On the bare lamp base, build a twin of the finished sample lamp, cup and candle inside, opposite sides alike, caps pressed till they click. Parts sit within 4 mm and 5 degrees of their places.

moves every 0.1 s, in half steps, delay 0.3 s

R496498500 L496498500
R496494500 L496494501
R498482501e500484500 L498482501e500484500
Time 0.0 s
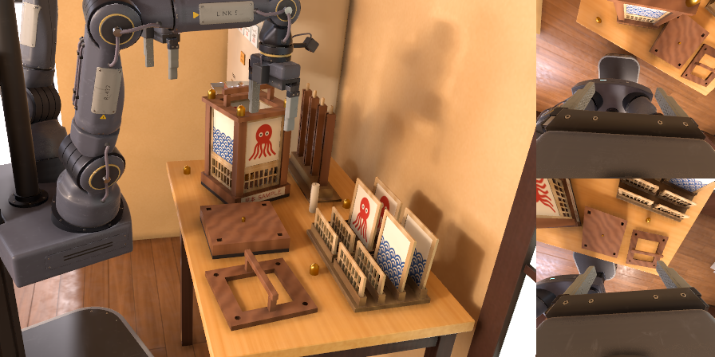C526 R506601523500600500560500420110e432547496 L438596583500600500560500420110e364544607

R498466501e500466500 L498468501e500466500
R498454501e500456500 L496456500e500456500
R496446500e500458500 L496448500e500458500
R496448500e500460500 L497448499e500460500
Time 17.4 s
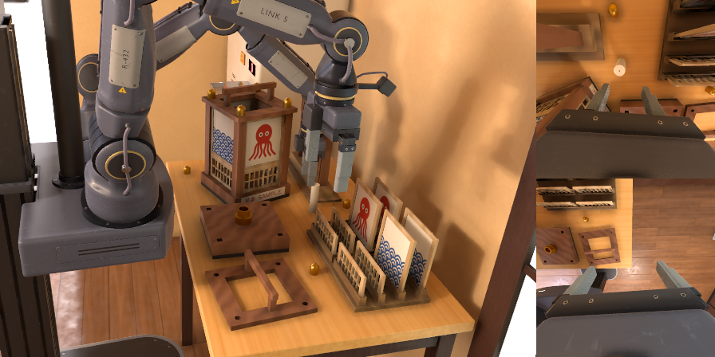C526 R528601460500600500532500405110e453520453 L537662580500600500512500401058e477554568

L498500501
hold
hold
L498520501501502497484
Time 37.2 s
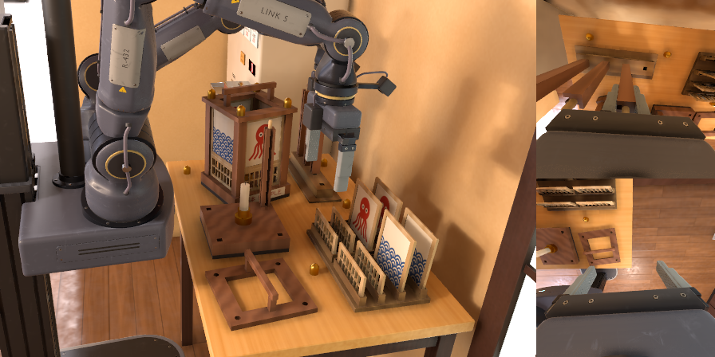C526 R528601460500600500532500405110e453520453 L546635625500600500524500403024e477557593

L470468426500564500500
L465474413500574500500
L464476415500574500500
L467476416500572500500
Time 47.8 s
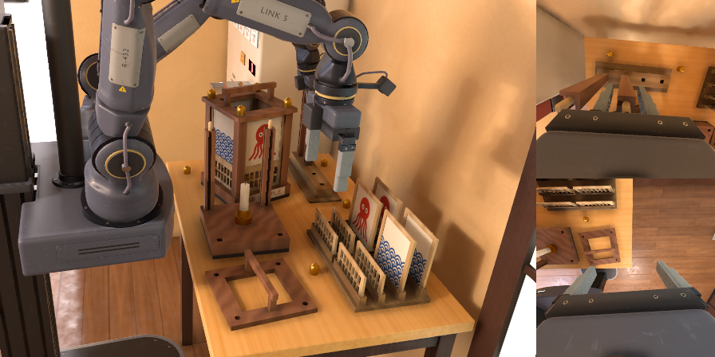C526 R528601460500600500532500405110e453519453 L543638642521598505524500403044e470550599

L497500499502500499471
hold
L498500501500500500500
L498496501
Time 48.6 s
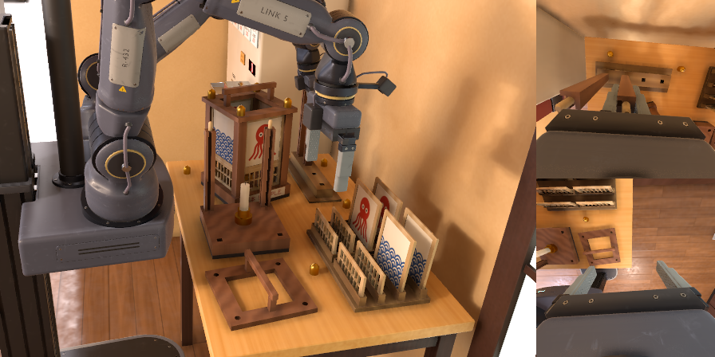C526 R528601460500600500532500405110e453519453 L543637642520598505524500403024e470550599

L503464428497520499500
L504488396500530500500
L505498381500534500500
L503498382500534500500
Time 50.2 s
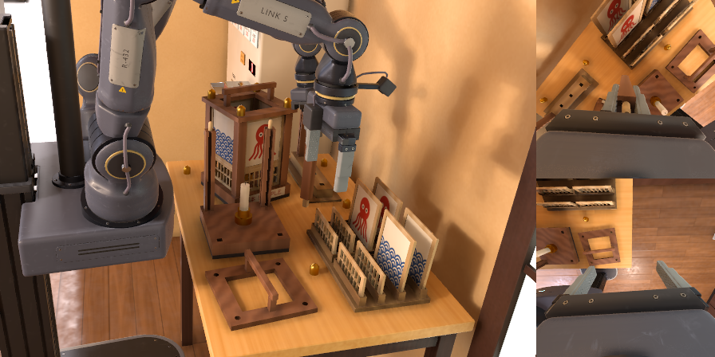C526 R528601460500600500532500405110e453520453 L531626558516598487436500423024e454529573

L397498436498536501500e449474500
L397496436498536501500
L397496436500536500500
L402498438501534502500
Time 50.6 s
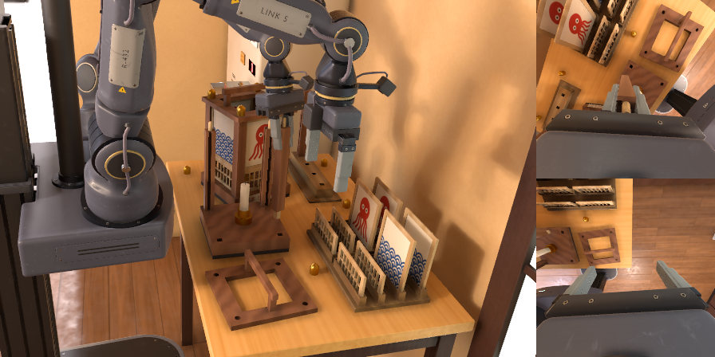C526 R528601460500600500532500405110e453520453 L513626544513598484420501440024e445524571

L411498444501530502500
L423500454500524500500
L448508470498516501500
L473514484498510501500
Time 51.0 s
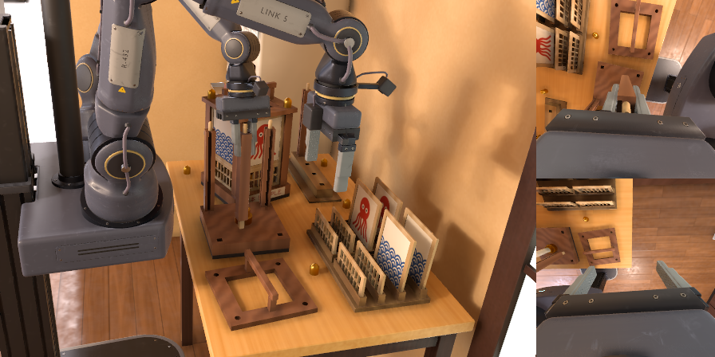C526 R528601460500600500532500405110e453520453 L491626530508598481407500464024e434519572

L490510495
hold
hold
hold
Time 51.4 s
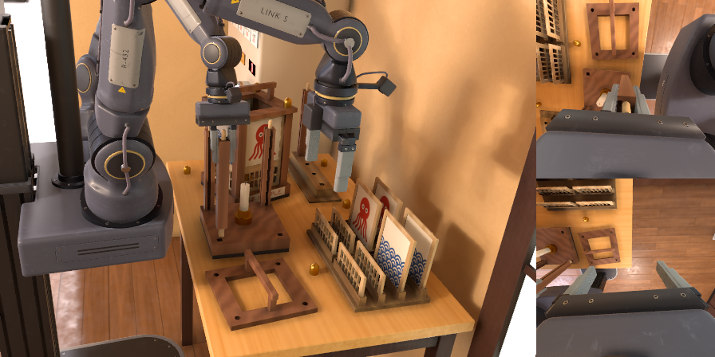C526 R528601460500600500532500405110e453520453 L481628524506598479403500475024e431518571

L496508501
L496516501
L496518501503500501500
L498516501
L498520501500500500500
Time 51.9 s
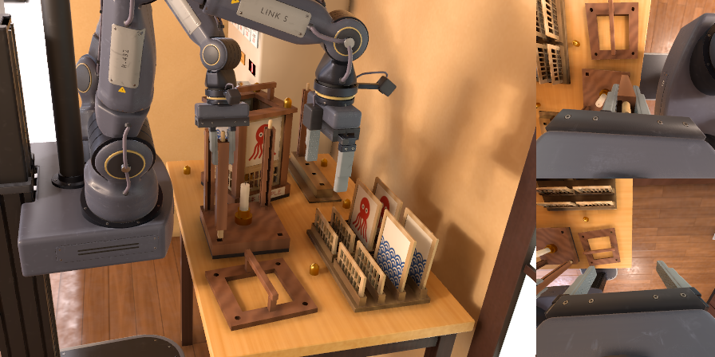C526 R528601460500600500532500405110e453520453 L481629524506598479403500474024e431518571

L496522501
L496520501
L496518501
L499512503
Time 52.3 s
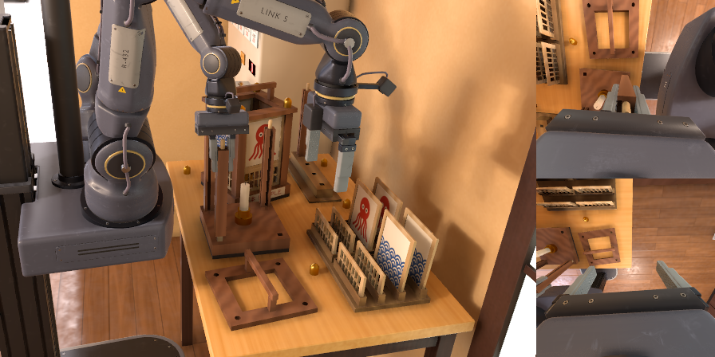C526 R528601460500600500532500405110e453520453 L481633524505598480403500474024e435520569

hold
hold
L496502501
L496502501500500500520
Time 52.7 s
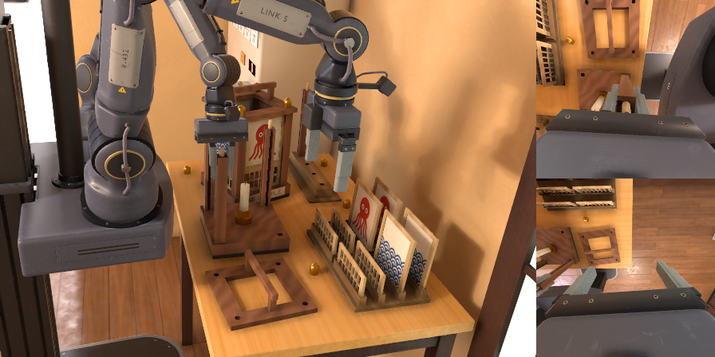C526 R528601460500600500532500405110e453520453 L481637524505598480403500475024e437521567

hold
hold
hold
L498496501
L498480501
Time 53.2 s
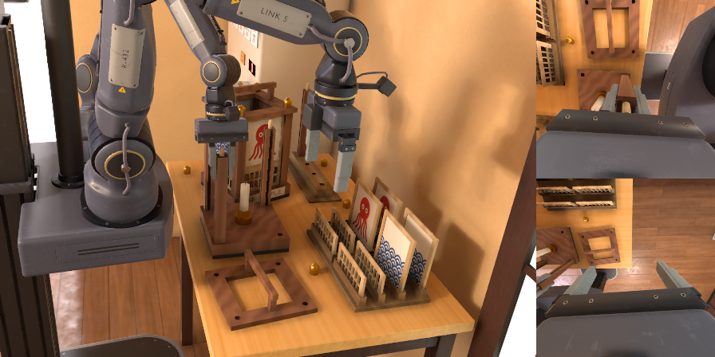C526 R528601460500600500532500405110e453520453 L481637524505598480403500475041e437521567

L498462501
L498452501
L496448501e462488512
L496446501e464488511
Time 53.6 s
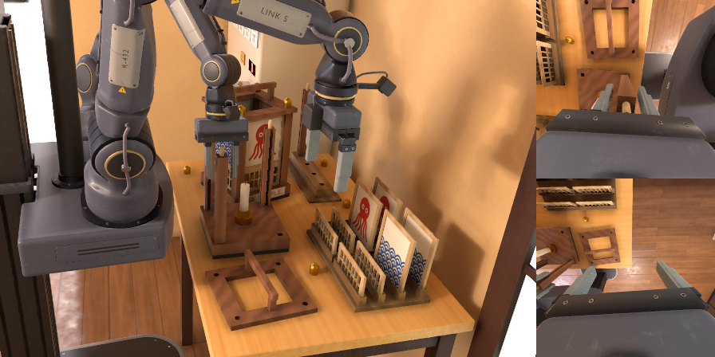C526 R528601460500600500532500405110e453520453 L481635524505598480403500475044e435520569

L498442501
L500442504
L503446514500496500500
L517456547500484500500
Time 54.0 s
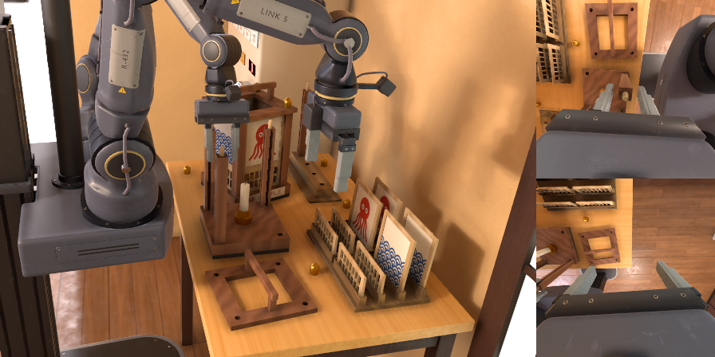C526 R528601460500600500532500405110e453520453 L481625524505598480403500475044e429518571

L533468584500472500500
L541476604500468500500
L544476612500464500500
L544478612502462499500
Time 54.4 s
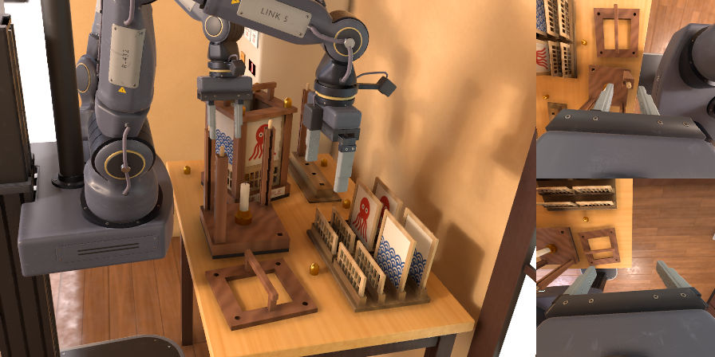C526 R528601460500600500532500405110e453520453 L483613529506598480405500469044e423516577

L544478614502462499500
L546478613500464500500
L547480615500462500500
L546484611502462499500
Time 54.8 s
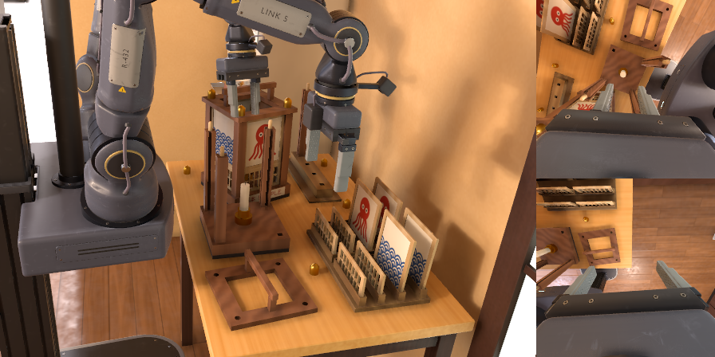C526 R528601460500600500532500405110e453520453 L493608552511598482417500445044e420516585

L544488612502462499500e528506500
L545492616502462499500e538510499
L546496613502464499500e546514504
L545502616502462499500e552518508
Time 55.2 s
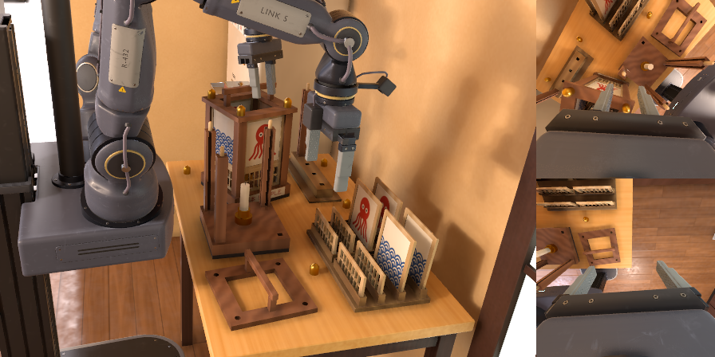C526 R528601460500600500532500405110e453520453 L504604577516598486435499424044e422517589

L545508616499462498500e560522512
L545512616499462498500
L544514612502464499500
L543516610502464499500
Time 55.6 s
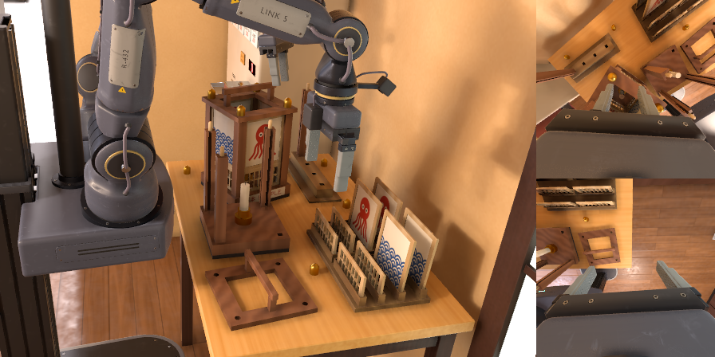C526 R528601460500600500532500405110e453520453 L515603602518598492460500408044e432520589

L544518612501462497500
L544518614501462497500
L543518610500464500500
L539518601500466500500
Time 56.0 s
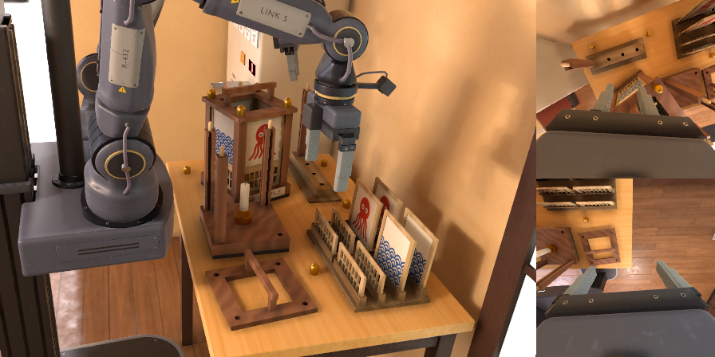C526 R528601460500600500532500405110e453520453 L526606627520598497488500401044e447528594

L534518586501472497500
L521520556501482497500
L509522524501490497500
L501512508502496499500
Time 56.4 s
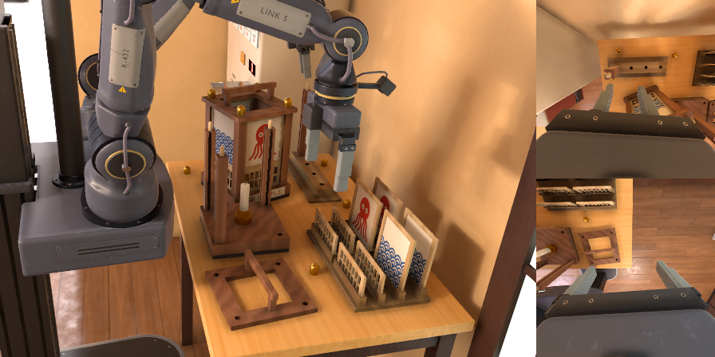C526 R528601460500600500532500405110e453520453 L536611651519598503515500401044e461543604

hold
hold
L499516498
L499534498
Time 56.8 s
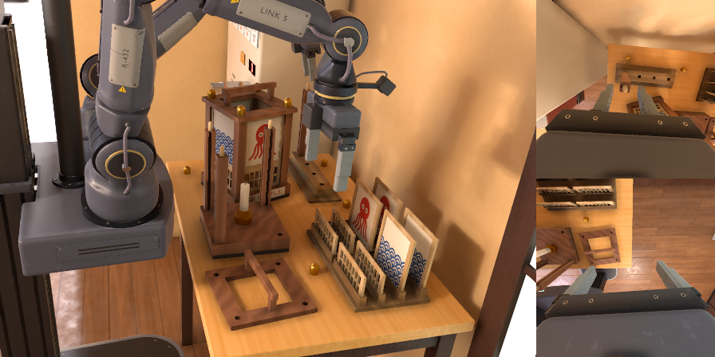C526 R528601460500600500532500405110e453520453 L539615659520598505525500403044e466550608

L497546499
L497552499499500498500
L497552499
L497548499
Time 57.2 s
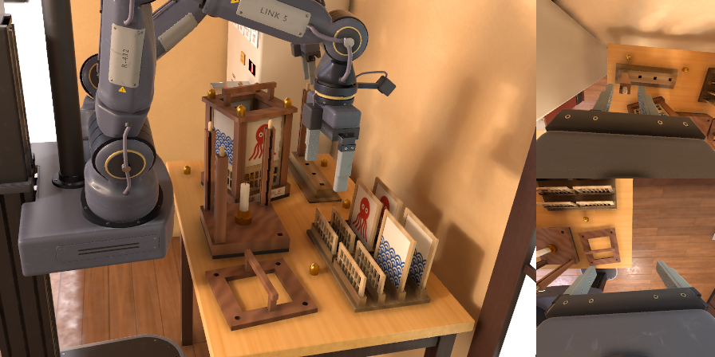C526 R528601460500600500532500405110e453520453 L539620659520598505524500403044e467551608

L497544499
L498538501
L498528501e512516498
L497520499
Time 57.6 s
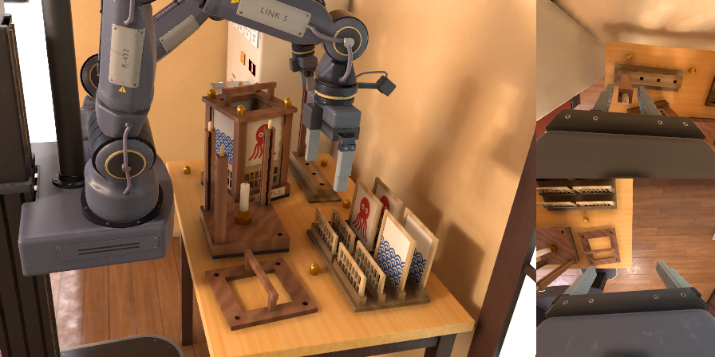C526 R528601460500600500532500405110e453520453 L539631659520598505524500403044e468553609

hold
hold
hold
L498500501500500500460
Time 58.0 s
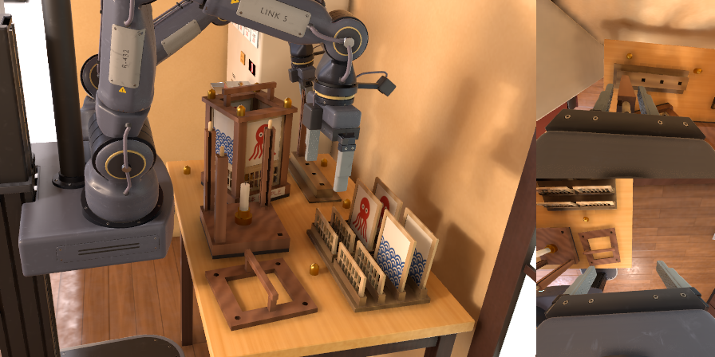C526 R528601460500600500532500405110e453520453 L539638659520598505524500403044e469556609

L498500501500500500460
L497498499500500500460
hold
hold
L498498501500500500472
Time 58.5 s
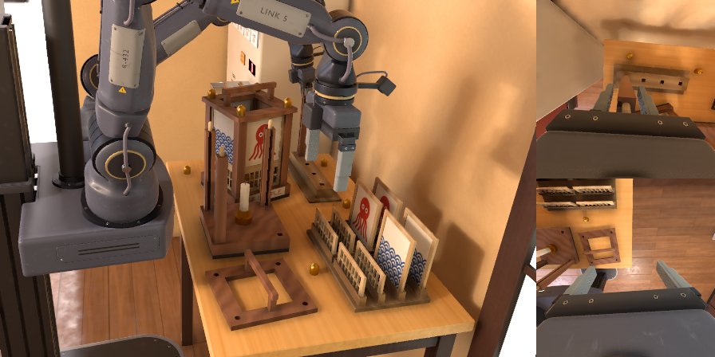C526 R528601460500600500532500405110e453520453 L539638659520598505524500403044e469556609

hold
hold
L497488499
L497470499
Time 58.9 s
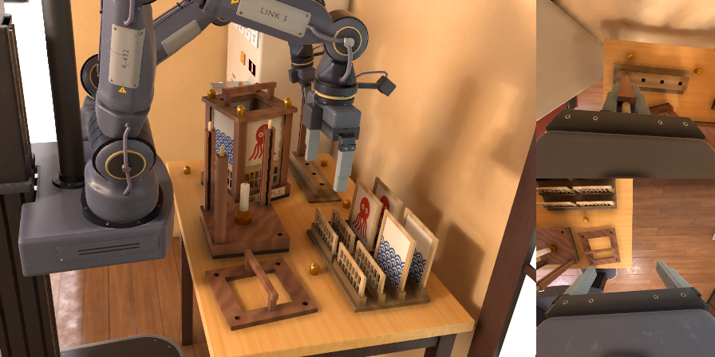C526 R528601460500600500532500405110e453520453 L539638659520598505524500403024e469556609

L500454494
L500444483
L500452453
L501474416
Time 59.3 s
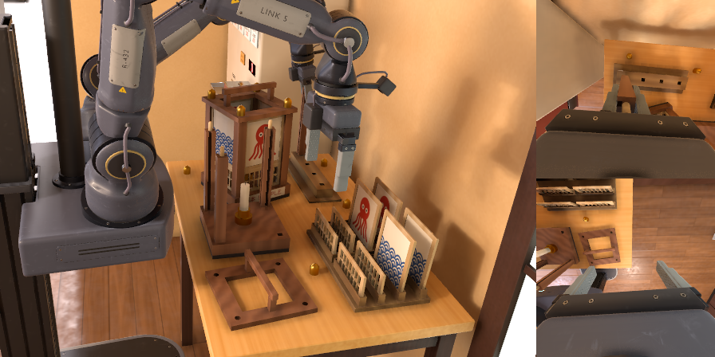C526 R528601460500600500532500405110e453520453 L539635659520598505524500403024e469555608

L505492392
L506498383
L504498385
L505498387e496476433
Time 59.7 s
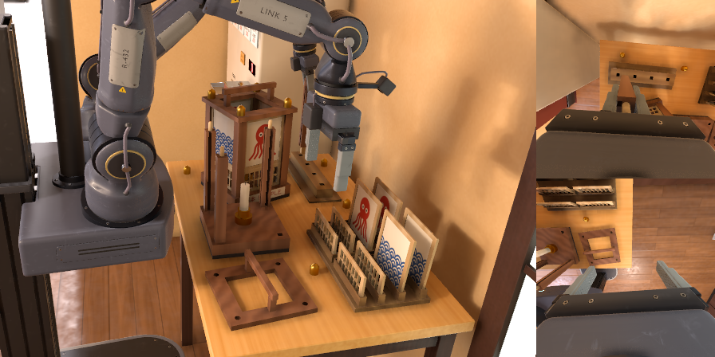C526 R528601460500600500532500405110e453520453 L539626649521598505524500403024e466547602

L502498384
L498498386
L492496388
L488496387
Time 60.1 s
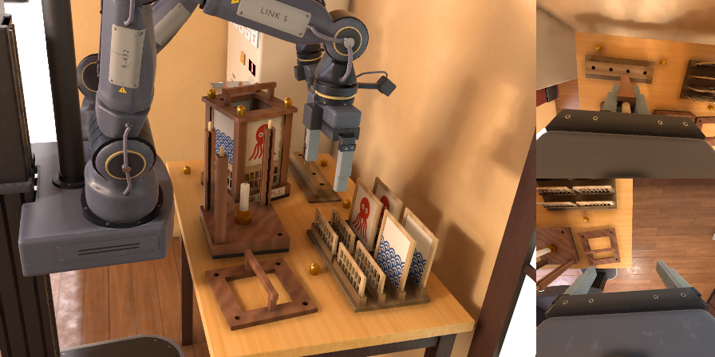C526 R528601460500600500532500405110e453520453 L541626621520598505524500403024e463538583

L482498387
L475498386
L472496389e473486433
L467496393
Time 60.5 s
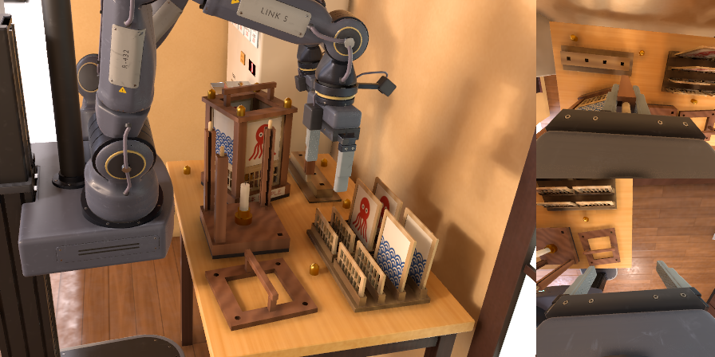C526 R528601460500600500532500405110e453520453 L540626599520598505525500403024e460534574

L462498392
L459498396
L457498396
L457498395498498501500
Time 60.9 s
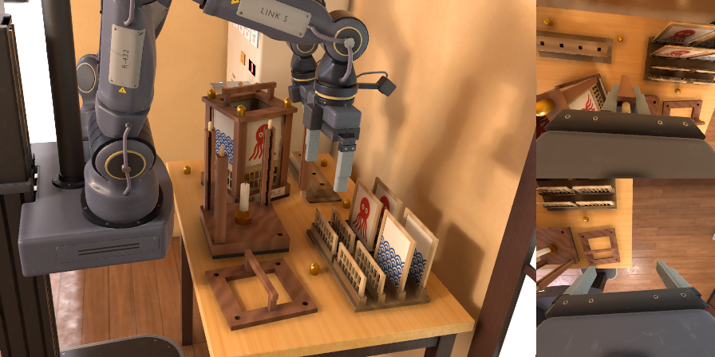C526 R528601460500600500532500405110e453520453 L534626574520598505524500403024e453531559

L459498400
L464498413500500500500
L473504438
L482512464
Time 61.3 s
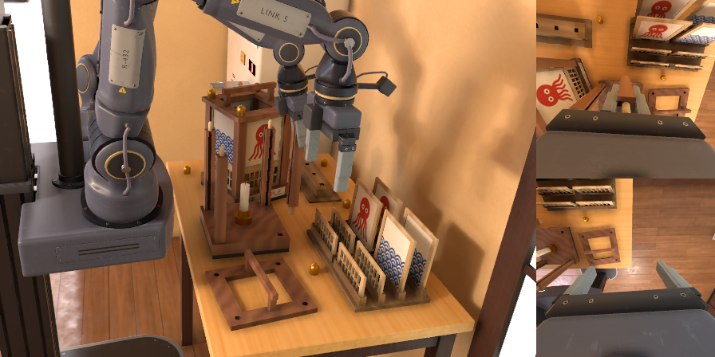C526 R528601460500600500532500405110e453520453 L523626547520598505525500403024e443529545

L490514485
hold
hold
hold
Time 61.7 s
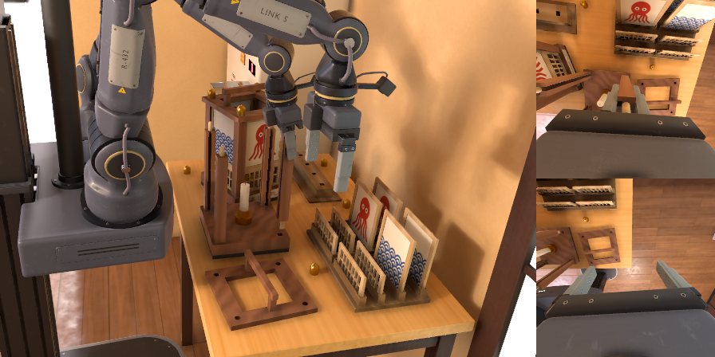C526 R528601460500600500532500405110e453520453 L519627536520598506525500403024e440529540

hold
L498506501
L501516502
L499518503
L498516501499500498500
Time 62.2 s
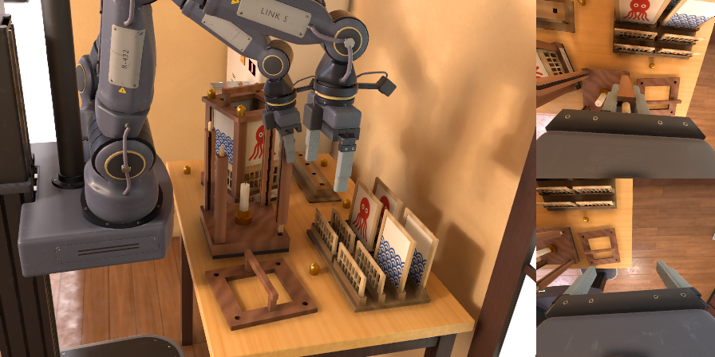C526 R528601460500600500532500405110e453520453 L518628535520598505525500403024e440530540

L498520501
L498522501
L498522501
L498518501
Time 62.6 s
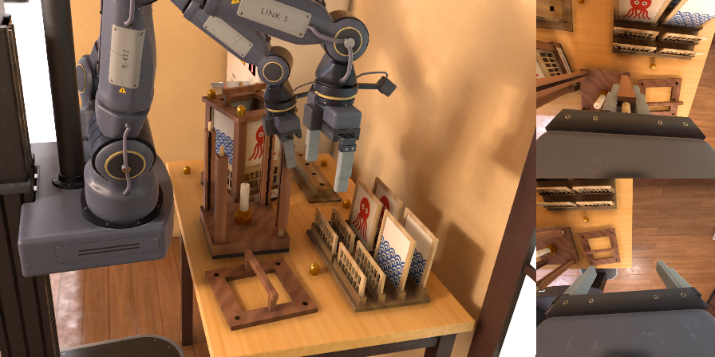C526 R528601460500600500532500405110e453520453 L519633535520598505525500403024e442531539

L498510501
hold
hold
L498502501500500500514
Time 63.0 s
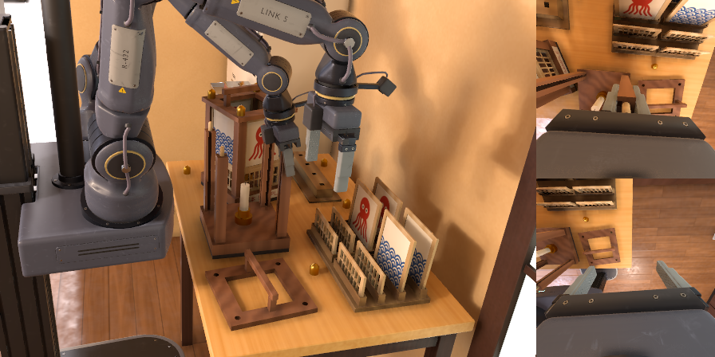C526 R528601460500600500532500405110e453520453 L519637535520598505525500403024e444533538

hold
hold
hold
hold
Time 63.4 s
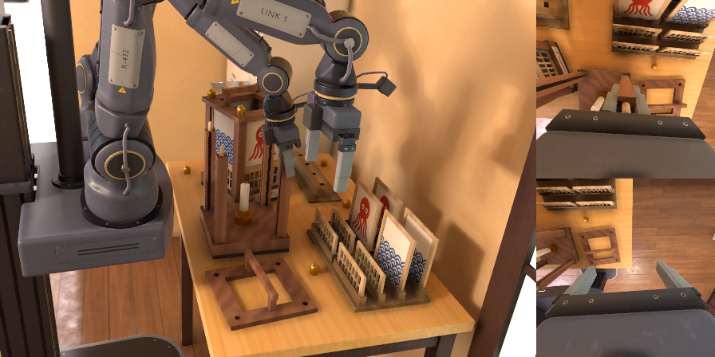C526 R528601460500600500532500405110e453520453 L519637535520598506525500403025e444533538

hold
L498490501e494498496
L498472501e487492499
L498458501e481486505
L496450501e478484510
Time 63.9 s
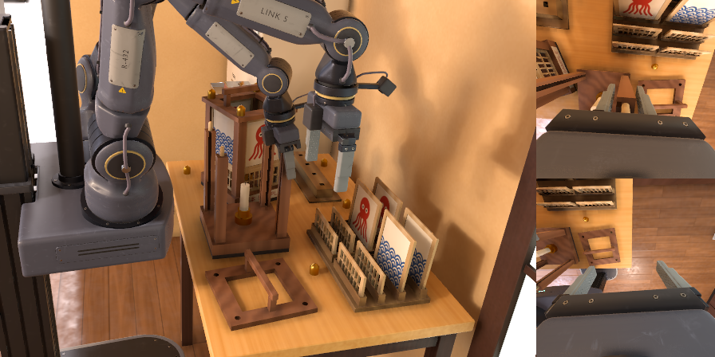C526 R528601460500600500532500405110e453520453 L519637535520598505525500403038e444533538

L496446501e478484510
L499444503e480484510
L499446503e483486511
L499446503500502500500e483488513
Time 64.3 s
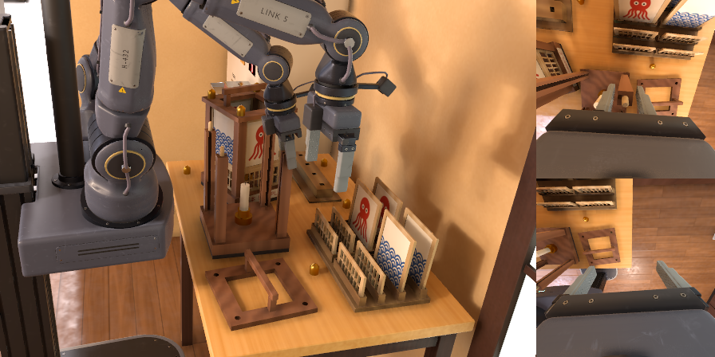C526 R528601460500600500532500405110e453520453 L519630535520598505525500403038e440530539

L507460502498516501500
L520490503500540504500
L531516508501558508500
L537528508499568509500
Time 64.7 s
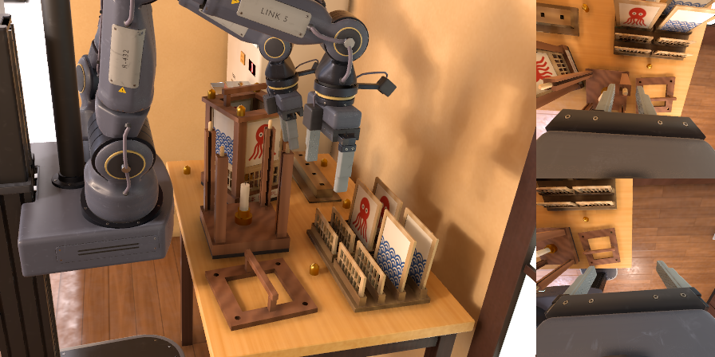C526 R528601460500600500532500405110e453520453 L519618535520598505525500403038e436527541

L537530508502570510500
L535530508503570509500
L535534508503572507500
L536540510503572507500e562544518
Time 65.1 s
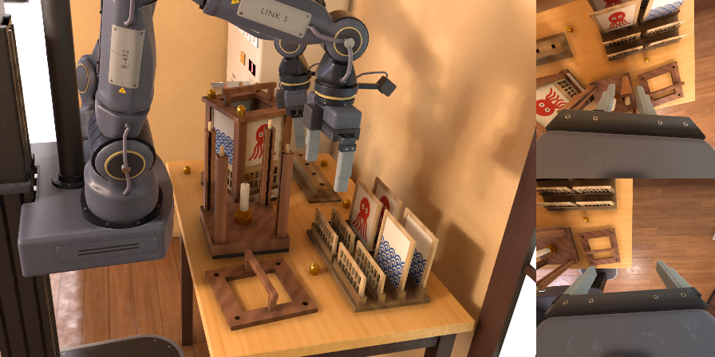C526 R528601460500600500532500405110e453520453 L526620536514599497478500402038e449530552

L536550510507570506500
L536564510507570506500
L534582511506566504500
L531600510507556502500
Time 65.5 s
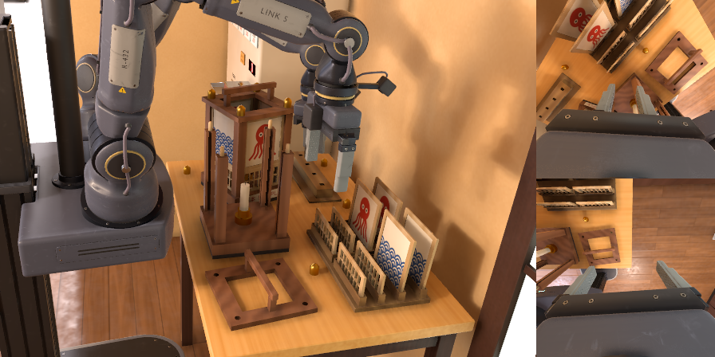C526 R528601460500600500532500405110e453520453 L534627538506600494435500424038e460537556

L522604507504542500500
L510596505502526499500
L504574505501512497500
L500552500
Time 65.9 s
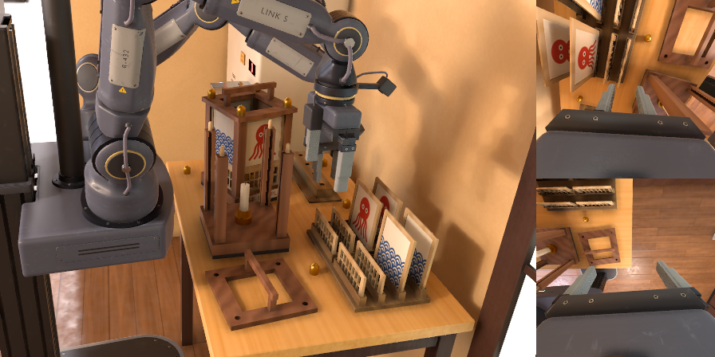C526 R528601460500600500532500405110e453520453 L542645540500600498407500463038e473551557

L500526500
L498510501500500500500
hold
hold
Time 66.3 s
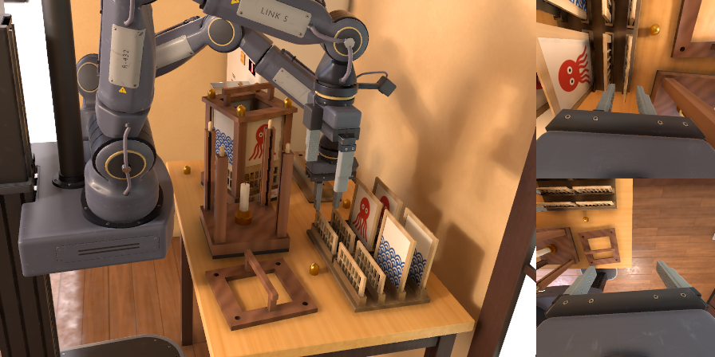C526 R528601460500600500532500405110e453520453 L544662540500600500403500475038e479561556

hold
hold
L496510501500500500486
L494522502
L496526501
